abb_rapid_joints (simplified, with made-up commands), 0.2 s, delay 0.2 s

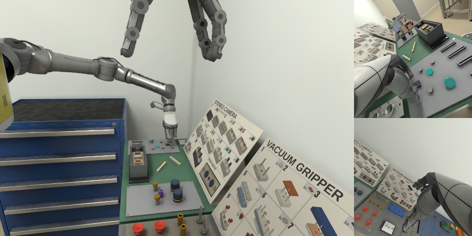R joints 81 85 -40 99 -93 92 -146, 569 -335 499, 0 0 -100, 100 0 0, 104, tips 9 -10 133, 25 112 135, 7 113 135, -11 113 131. L joints 63 56 -75 61 129 -65 -86, 682 362 26, 0 0 -100, -2 100 0, 15, tips 16 -29 122, 18 -73 123, 7 -47 80, -11 -43 71. Torso joints 793. Base. Camera 516 -672 509, 19 93 -32, 98 -18 4
T_ROB_R: MoveAbsJ [81.2,84.6,-39.7,98.6,-93.0,92.2,-145.8], v10, fine, tool0;
T_ROB_R: g_MoveTo 103.7;
T_ROB_R: Set_thumb [8.8,-10.0,133.1];
T_ROB_R: Set_index [24.9,112.3,134.9];
T_ROB_R: Set_middle [6.5,112.7,135.3];
T_ROB_R: Set_ring [-11.4,113.1,131.3];
T_ROB_L: MoveAbsJ [63.4,55.8,-75.0,61.0,128.7,-64.9,-86.2], v10, fine, tool0;
T_ROB_L: g_MoveTo 15.0;
T_ROB_L: Set_thumb [16.1,-28.7,121.9];
T_ROB_L: Set_index [17.9,-73.3,123.3];
T_ROB_L: Set_middle [6.8,-46.7,80.2];
T_ROB_L: Set_ring [-10.7,-43.1,71.4];
Set_torso [792.9];
Set_base [0.0,0.0,0.0];

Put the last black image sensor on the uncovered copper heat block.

T_ROB_L: MoveAbsJ [61.9,54.6,-74.4,59.5,128.0,-63.9,-86.8], v30, fine, tool0;
T_ROB_L: g_MoveTo 15.5;
T_ROB_L: Set_thumb [15.9,-28.8,121.8];
T_ROB_L: Set_middle [6.8,-46.7,80.3];
T_ROB_L: Set_ring [-10.7,-43.1,71.5];
